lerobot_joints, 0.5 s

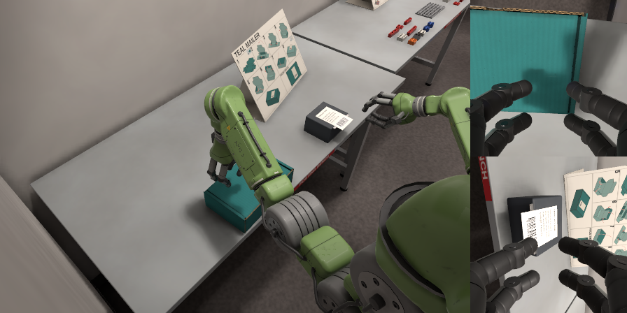R joints 22 -21 81 42 64 -77 -32, 650 -261 171, 74 36 -56, 51 24 83, 19, tips 19 -18 147, 18 17 147, -18 18 147, -18 -17 146. L joints 7 14 62 38 62 -150 -6, 584 264 160, 0 0 -100, -50 87 0, 32, tips 18 24 146, 18 -24 147, -18 -25 146, -18 24 147. Torso joints 768. Base. Camera 0 452 893, 64 -23 -73, -36 -93 -2
{"right_j1.pos": 22.1, "right_j2.pos": -20.5, "right_j3.pos": 81.1, "right_j4.pos": 41.6, "right_j5.pos": 64.4, "right_j6.pos": -76.8, "right_j7.pos": -31.6, "right_grip.pos": 15, "right_thumb_x.pos": 18.6, "right_thumb_y.pos": -17.6, "right_thumb_z.pos": 146.8, "right_index_x.pos": 18.4, "right_index_y.pos": 17.4, "right_index_z.pos": 146.6, "right_middle_x.pos": -18.4, "right_middle_y.pos": 17.9, "right_middle_z.pos": 146.5, "right_ring_x.pos": -18.4, "right_ring_y.pos": -17.4, "right_ring_z.pos": 146.3, "left_j1.pos": 7.4, "left_j2.pos": 13.7, "left_j3.pos": 61.8, "left_j4.pos": 38.2, "left_j5.pos": 61.6, "left_j6.pos": -150.0, "left_j7.pos": -5.7, "left_grip.pos": 26, "left_thumb_x.pos": 18.5, "left_thumb_y.pos": 24.2, "left_thumb_z.pos": 146.4, "left_index_x.pos": 18.4, "left_index_y.pos": -24.0, "left_index_z.pos": 146.9, "left_middle_x.pos": -18.4, "left_middle_y.pos": -24.7, "left_middle_z.pos": 146.4, "left_ring_x.pos": -18.4, "left_ring_y.pos": 24.2, "left_ring_z.pos": 146.7, "t1.pos": 767.6, "forward.pos": 0.0, "left.pos": 0.0, "turn_left.pos": 0.0}

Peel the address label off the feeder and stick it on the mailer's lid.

{"right_j1.pos": 23.4, "right_j2.pos": -17.8, "right_j3.pos": 66.8, "right_j4.pos": 43.1, "right_j5.pos": 77.3, "right_j6.pos": -63.3, "right_j7.pos": -52.6, "right_grip.pos": 15, "right_thumb_x.pos": 18.6, "right_thumb_y.pos": -17.1, "right_thumb_z.pos": 146.2, "right_index_x.pos": 18.4, "right_index_y.pos": 17.8, "right_index_z.pos": 146.7, "right_middle_x.pos": -18.4, "right_middle_y.pos": 18.2, "right_middle_z.pos": 146.5, "right_ring_x.pos": -18.4, "right_ring_y.pos": -17.8, "right_ring_z.pos": 146.4, "left_j1.pos": 7.4, "left_j2.pos": 13.7, "left_j3.pos": 61.7, "left_j4.pos": 38.2, "left_j5.pos": 61.6, "left_j6.pos": -150.0, "left_j7.pos": -5.7, "left_grip.pos": 26, "left_thumb_x.pos": 18.5, "left_thumb_y.pos": 24.9, "left_thumb_z.pos": 146.4, "left_index_x.pos": 18.4, "left_index_y.pos": -24.1, "left_index_z.pos": 146.8, "left_middle_x.pos": -18.4, "left_middle_y.pos": -24.8, "left_middle_z.pos": 146.3, "left_ring_x.pos": -18.4, "left_ring_y.pos": 24.3, "left_ring_z.pos": 146.6, "t1.pos": 767.5, "forward.pos": 0.1, "left.pos": -0.1, "turn_left.pos": 0.0}
